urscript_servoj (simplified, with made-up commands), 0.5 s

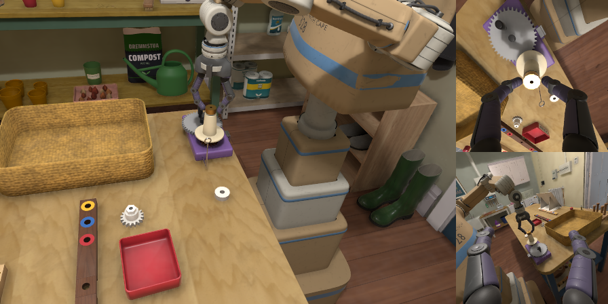R joints 17 112 -53 124 34 46 -166, 324 -291 345, 38 92 -7, 86 -38 -33, 126, tips 0 -74 146, 0 74 147. L joints 112 -2 -111 86 -70 22 148, 385 60 152, 0 1 -100, -87 50 1, 32, tips 0 25 146, 0 -24 147. Torso joints 539. Base. Camera 570 816 637, -24 -74 -63, -97 24 8
right: servoj([0.2922, 1.9517, -0.9248, 2.1720, 0.5958, 0.8045, -2.8984])
right: rq_move(0)
right: set_thumb([0.000, -0.074, 0.146])
right: set_index([0.000, 0.074, 0.147])
left: servoj([1.9465, -0.0333, -1.9340, 1.5032, -1.2236, 0.3873, 2.5875])
left: rq_move(190)
left: set_thumb([0.000, 0.025, 0.146])
left: set_index([0.000, -0.024, 0.147])
set_torso([0.539])
set_base([0.000, 0.000, 0.0000])

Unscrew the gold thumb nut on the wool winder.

left: servoj([1.9717, -0.0312, -1.9613, 1.5272, -1.1850, 0.3978, 2.3408])
left: rq_move(182)
left: set_thumb([0.000, 0.027, 0.146])
left: set_index([0.000, -0.026, 0.147])
set_base([0.000, 0.000, -0.0006])
